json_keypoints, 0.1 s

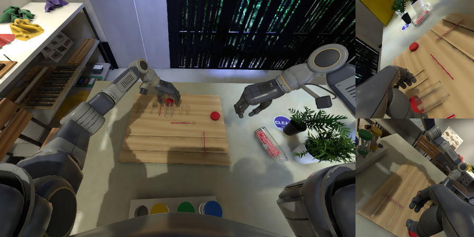R 390 -254 252, -1 1 -100, 2 100 1, 21, tips 15 28 124, 23 65 125, 6 65 125, -10 40 66, -21 39 60. L 585 51 83, 0 -1 -100, 3 100 -1, 70, tips 15 -4 124, 21 -89 126, 4 -89 125, -13 -89 122, -27 -91 109. Base. Head 0 57. Camera 104 -1 669, 54 0 -84, 0 -100 0
{"right": {"points": [392.0, -255.1, 372.2, 390.1, -274.7, 252.0, 390.8, -233.4, 252.4], "thumb": [14.9, 28.5, 124.4], "index": [23.4, 64.7, 125.2], "middle": [6.3, 64.8, 125.5], "ring": [-9.9, 40.1, 65.9], "little": [-21.3, 38.6, 59.5]}, "left": {"points": [586.0, 52.0, 203.2, 586.6, 95.8, 82.7, 584.3, 5.4, 83.8], "thumb": [14.6, -3.9, 124.4], "index": [20.7, -89.2, 125.6], "middle": [4.5, -89.4, 125.5], "ring": [-12.6, -89.4, 121.6], "little": [-27.2, -91.1, 108.5]}, "base": [0.0, 0.0, 0.000], "head": [0.000, 0.999]}

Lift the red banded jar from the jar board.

{"right": {"points": [392.0, -255.3, 372.3, 390.1, -274.7, 252.1, 390.8, -233.8, 252.4], "thumb": [14.9, 28.9, 123.9], "index": [23.4, 64.9, 125.2], "middle": [6.3, 65.1, 125.1], "ring": [-10.0, 40.2, 66.0], "little": [-21.1, 38.5, 59.6]}, "left": {"points": [585.7, 52.1, 198.5, 586.2, 95.3, 78.0, 583.9, 6.3, 79.0], "thumb": [14.6, -6.4, 124.4], "index": [20.6, -87.2, 125.6], "middle": [4.5, -87.0, 125.5], "ring": [-12.5, -86.9, 121.6], "little": [-27.3, -88.7, 109.1]}, "head": [-0.001, 0.997]}
